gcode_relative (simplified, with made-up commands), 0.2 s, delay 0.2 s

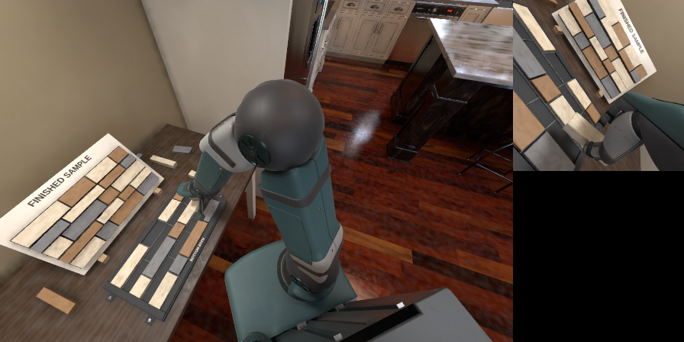R 424 246 927, 19 -15 -97, 62 79 0, 12, tips 15 28 124, 15 65 125, 6 44 63. Base. Camera 10 149 1573, 57 -20 -80, -33 -94 0

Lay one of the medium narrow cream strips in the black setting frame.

G91 G1 X-0.4 Y0.1 Z-12.8 A0.0 B0.0 C0.0 S0.0
